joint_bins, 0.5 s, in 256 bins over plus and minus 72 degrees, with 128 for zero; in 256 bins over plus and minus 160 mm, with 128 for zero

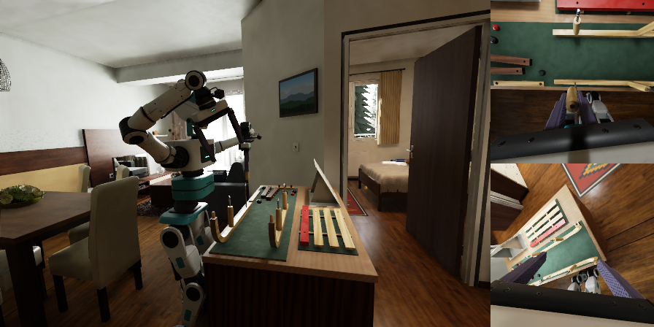R joints -6 115 33 79 -49 101 -129, 408 -436 445, 26 32 -91, -60 -69 -41, 128. L joints 107 32 -80 114 -69 101 -88, 353 100 276, 0 1 -100, 12 -99 -1, 25. Torso joints 386. Base. Camera 666 -1231 504, -23 96 -14, 97 23 -5

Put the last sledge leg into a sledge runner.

128 128 128 128 128 128 128 255 128 125 128 127 128 128 128 1 128 128 128 128
